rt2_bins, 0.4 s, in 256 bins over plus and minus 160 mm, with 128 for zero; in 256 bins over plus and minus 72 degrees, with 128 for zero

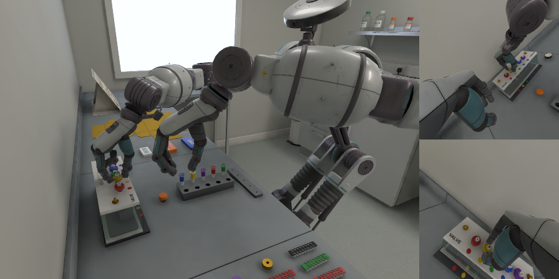R 873 345 149, 0 0 -100, 90 43 0, 12, tips 22 35 153, 24 79 155, 9 55 81. L 684 489 246, 0 0 -100, -100 0 0, 26, tips 22 -35 153, 34 -81 155, 9 -81 155. Base. Camera 704 1020 544, -15 -90 -40, -99 16 1

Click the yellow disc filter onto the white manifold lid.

0 129 128 122 128 128 128 255 128 128 128 128 128 128 128 128 128 128 128 128 128 128 128 199 128 128 128 128 128 128 128 128 128 128 128 128
